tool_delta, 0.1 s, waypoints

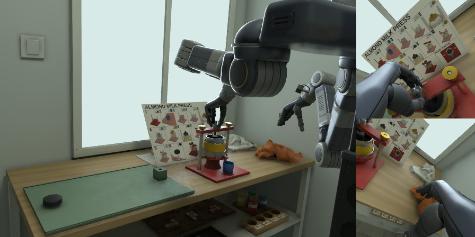R 503 230 1232, 0 100 0, -50 0 87, 96, tips 15 -12 123, 21 106 124, 4 106 125, -13 107 122, -28 104 102. L 179 244 1242, 0 100 0, 64 0 -77, 20, tips 15 -27 124, 25 -63 126, 7 -63 125, -9 -40 59, -21 -40 53. Base. Camera 452, 1 18 98, 100 -6 0

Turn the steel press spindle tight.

R500499499500500501500 L500501499500501595484t500482495i498513496m499508496r499499498l500499498 B500500500
